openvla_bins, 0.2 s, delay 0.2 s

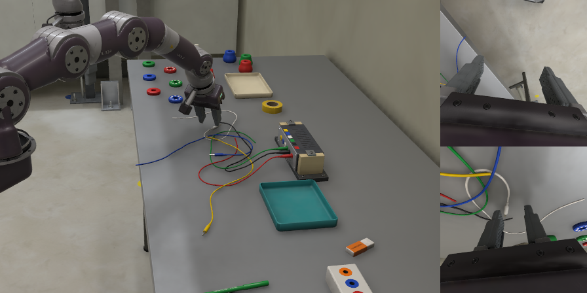R -29 -79 1664, 13 61 78, -93 -19 31, 36. L -353 -174 1434, -4 89 46, -86 -26 44, 94. Camera 727, 3 -89 -46

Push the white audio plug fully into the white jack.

128 128 128 127 127 127 98 128 128 128 128 128 128 255
